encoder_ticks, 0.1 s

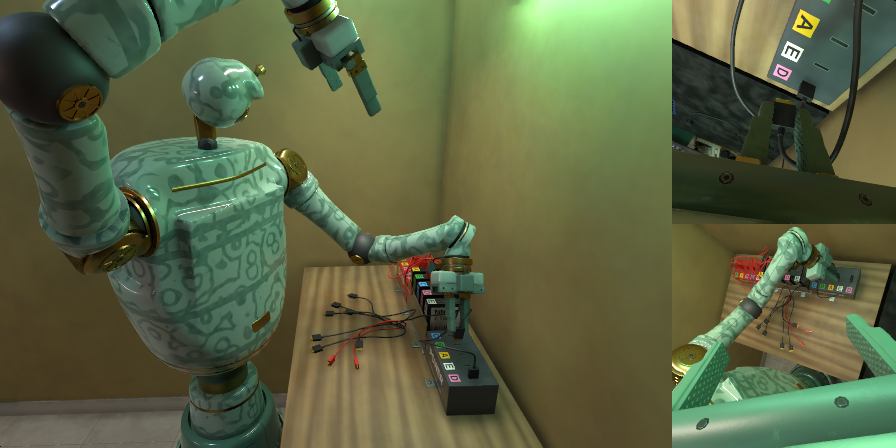R joints 145 25 -87 86 -65 89 -5, 367 21 691, 11 62 -78, 80 -52 -29, 110. L joints 37 25 -13 92 96 -119 11, 532 219 187, 19 -47 -86, 78 60 -16, 21. Torso joints 363. Base. Camera 645 -542 700, -46 82 -34, 88 48 -2
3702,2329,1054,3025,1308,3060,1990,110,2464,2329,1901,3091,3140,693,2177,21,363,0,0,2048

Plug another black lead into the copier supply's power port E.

3701,2329,1054,3025,1308,3060,1990,110,2468,2300,1894,3024,3040,739,2016,0,363,0,0,2048
